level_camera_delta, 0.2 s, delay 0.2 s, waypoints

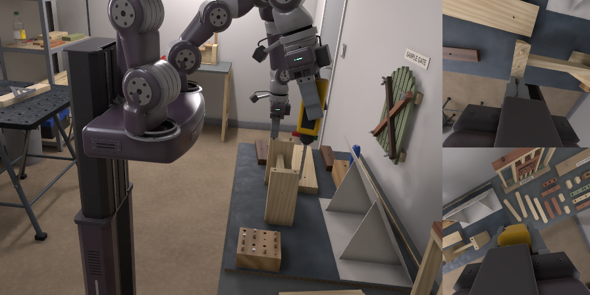R 201 220 706, 36 92 -14, -37 0 -93, 46. L 225 505 1290, 1 100 0, -11 0 -99, 6. Base. Camera 1572, 2 41 91, 100 -6 0

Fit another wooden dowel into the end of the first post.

R501499500500499500490 L501500499500500500508 B501499500
